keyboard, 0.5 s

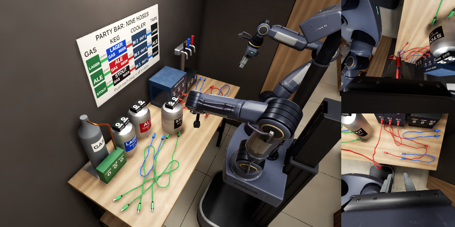R 427 596 1074, -25 97 8, 31 0 95, 31. L 182 663 740, 36 73 58, -90 11 43, 14. Base. Camera 1759, 0 68 73, 100 -1 0

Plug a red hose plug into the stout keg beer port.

L> d47 r39 w107 i16 e2 l3 x14
